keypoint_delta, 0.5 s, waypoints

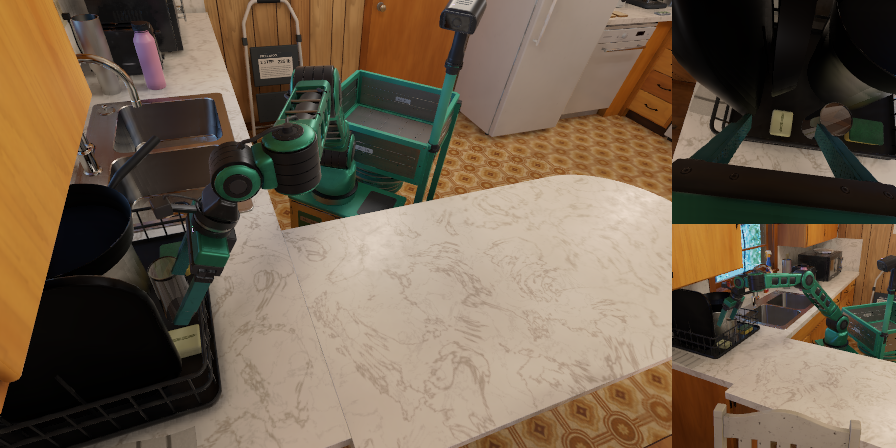R -253 573 406, -44 88 -16, -33 1 94, 104. Camera 752, 3 69 72, 100 -5 0

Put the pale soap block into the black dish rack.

R606476538461465461445465506
